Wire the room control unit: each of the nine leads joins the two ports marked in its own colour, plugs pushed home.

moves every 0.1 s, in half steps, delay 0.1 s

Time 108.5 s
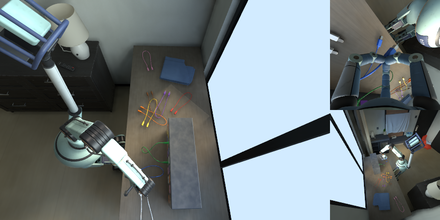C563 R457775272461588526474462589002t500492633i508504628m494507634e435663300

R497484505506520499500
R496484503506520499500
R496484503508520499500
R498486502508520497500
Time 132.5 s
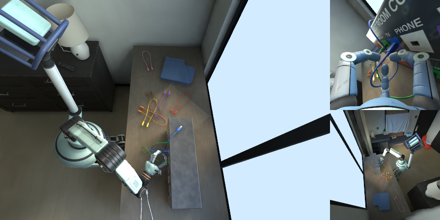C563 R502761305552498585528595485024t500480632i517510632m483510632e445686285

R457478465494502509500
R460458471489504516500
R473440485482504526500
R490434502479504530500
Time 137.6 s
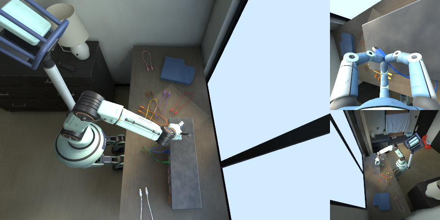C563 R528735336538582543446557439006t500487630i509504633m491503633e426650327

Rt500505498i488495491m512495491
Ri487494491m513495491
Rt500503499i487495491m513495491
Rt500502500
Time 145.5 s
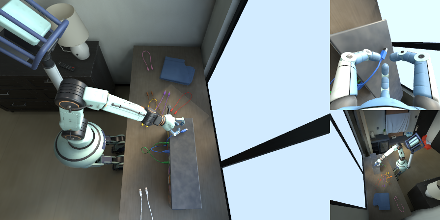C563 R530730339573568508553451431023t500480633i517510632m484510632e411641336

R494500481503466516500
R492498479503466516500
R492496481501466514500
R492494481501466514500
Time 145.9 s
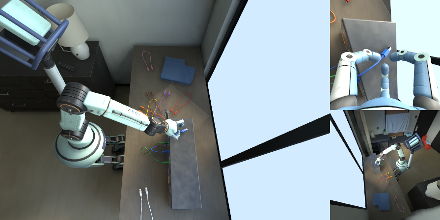C563 R528730336561575527574459447024t500480633i517510632m483510633e414643332

R492494481503466514500
R493496483503468514500
R495498485501472514500
R498510490500478510500
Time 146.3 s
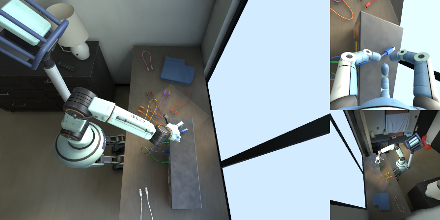C563 R525729332543581541590468469024t500480633i517510632m483510633e421646327

R499522496501484506500
R500528502501492504500
R503526504
R503516504
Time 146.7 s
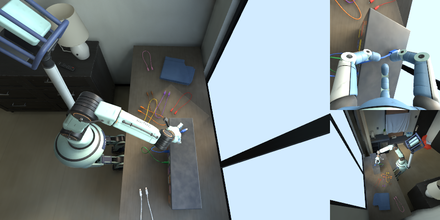C563 R525733332537582544593472476024t500480633i517510632m483510633e425649326

hold
hold
hold
R500492500505510503500
R502486500509520506500
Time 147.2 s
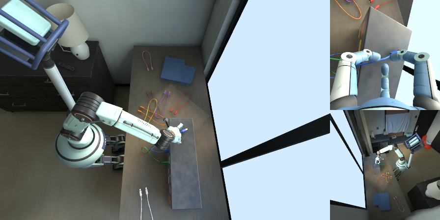C563 R526734332537582544593472475024t500480633i517510632m483510633e426649326

R502484500512526510500
R502484502512530512500
R502486502514530512500
R502488502514532512500
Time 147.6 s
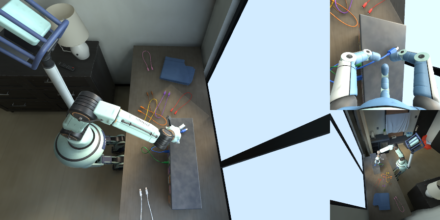C563 R526731332540581544586484451024t500480633i517510632m483510633e424648326

R502492500515532514500
R500494500515532514500
R500496500515532514500
R500498502515532514500
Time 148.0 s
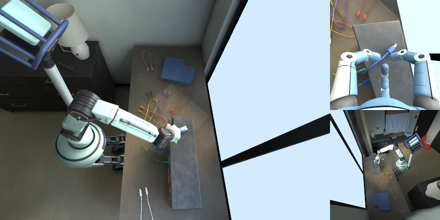C563 R527729332542580543572499431024t500480633i517510632m483510633e423647327

R502498502514532512500
R502498500514534512500
R500500500515534514500
R500500500515532514500
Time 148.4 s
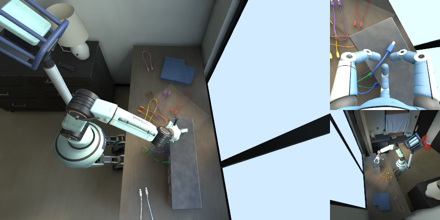C563 R527729332545580541552513416024t500480633i517510632m483510633e421647327

R500500500514532512500
R500500500514532512500
R502498500515532514500
R502498500515532514500
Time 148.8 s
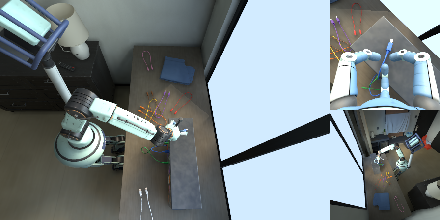C563 R527729332547580538529527408024t500480633i517510632m483510633e420646328

R502498500514532512500
R502498500514532512500
R500498500514532512500
R500498500514532512500
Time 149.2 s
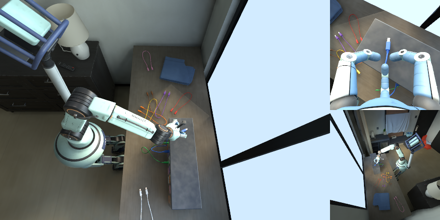C563 R528728332548580536507538408024t500480633i517510632m483510633e420646328

R502498500514532512500
R502498500516532511500
R502496502516532511500
R500496500514534512500
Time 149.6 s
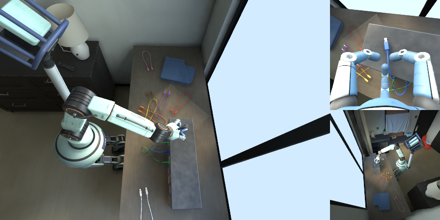C563 R528728332550580534481548414024t500480633i517510632m483510633e419645329

R500498500514532512500
R500498500516532511500
R502498500516532511500
R502498500516534511500
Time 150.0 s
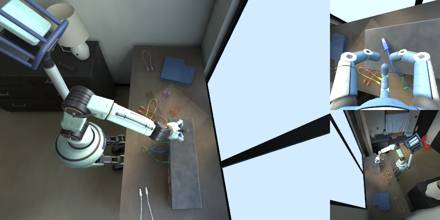C563 R528727332550581531454555430024t500480633i517510632m483510633e418645330

R500498500514534512500
R500498498514532512500
R500498500514530510500
R502504500514528508500
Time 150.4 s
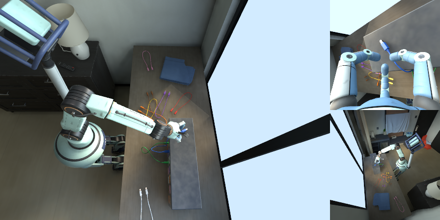C563 R528727331551582528437557448024t500480633i517510632m483510633e417644330

R504514501511522506500
R507526503507514505500
R507530503503508504500
R505528503
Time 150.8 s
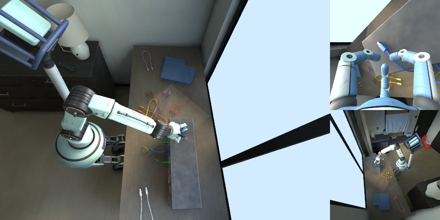C563 R529732332551582526427557462024t500480633i517510632m483510633e420645330

R502516502
hold
hold
R515520505
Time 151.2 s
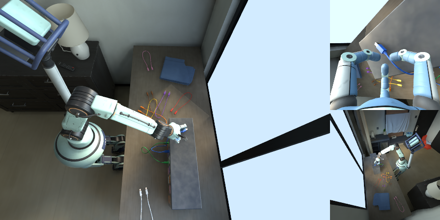C563 R530734332551582526427557462024t500480633i517510632m483510633e421646330

R528538511
R527538511
R516526509
R505516505
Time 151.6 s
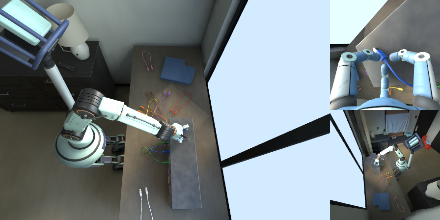C563 R535741334551582526427557462023t500480632i517510632m483509632e427650330

R502510500
R502512500i499500501
Ri496499501m504499501
hold
